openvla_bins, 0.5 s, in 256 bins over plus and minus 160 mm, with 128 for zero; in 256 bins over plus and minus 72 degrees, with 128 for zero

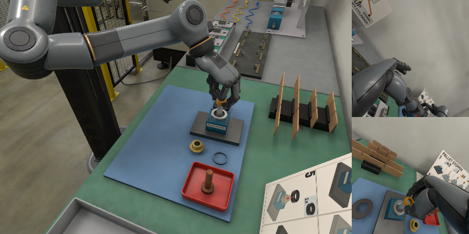R 126 -52 604, 3 72 69, 77 42 -48, 20, tips 15 29 123, 25 66 125, 6 65 125, -14 43 57. L 90 -577 927, -6 56 -83, -100 -2 6, 96, tips 17 13 122, 29 -106 124, 6 -107 125, -18 -107 121. Base. Camera 1379, -3 -72 -69

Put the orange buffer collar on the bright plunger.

129 136 135 128 128 128 14 128 128 128 128 128 128 128 128 128 128 128 128 128 128 128 128 128 128 255 128 128 128 128 128 128 128 128 128 128 128 128 128 128 128
